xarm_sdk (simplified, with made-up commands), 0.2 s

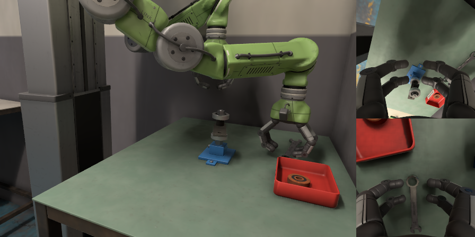R 512 25 16, 0 0 -100, -94 34 0, 42, tips 18 -29 130, 18 29 130, -18 29 131, -18 -28 130. L 299 119 164, 1 -1 -100, 96 28 0, 26, tips 18 21 131, 18 -21 131, -18 -20 130, -18 20 131. Base. Camera 373 -645 260, -22 94 -25, 97 24 3
right.set_servo_cartesian([512.2, 25.5, 15.6, 179.9, 0.1, -110.1])
right.set_gripper_position(284)
right.move_thumb(18.2, -29.2, 130.3)
right.move_index(18.4, 29.0, 130.4)
right.move_middle(-18.4, 29.1, 130.7)
right.move_ring(-18.4, -28.5, 130.3)
left.set_servo_cartesian([299.2, 118.9, 164.2, 179.7, 0.4, 106.2])
left.set_gripper_position(174)
left.move_thumb(18.4, 20.9, 130.8)
left.move_index(18.4, -20.9, 131.1)
left.move_middle(-18.4, -20.2, 130.2)
left.move_ring(-18.4, 20.3, 130.5)
base.move(0.0, 0.0, 0.0)

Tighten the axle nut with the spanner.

right.set_servo_cartesian([512.8, 25.1, 15.9, 179.9, 0.3, -110.2])
right.set_gripper_position(286)
right.move_thumb(18.2, -29.1, 130.3)
right.move_index(18.4, 29.4, 130.5)
right.move_middle(-18.4, 29.5, 130.3)
right.move_ring(-18.4, -28.6, 130.3)
left.set_servo_cartesian([299.0, 118.8, 164.0, 179.8, 0.4, 106.1])
left.set_gripper_position(175)
left.move_thumb(18.4, 20.8, 130.8)
left.move_index(18.4, -20.7, 131.1)
left.move_middle(-18.4, -20.4, 130.3)
left.move_ring(-18.4, 19.9, 129.8)
base.move(0.1, 0.1, 0.0)
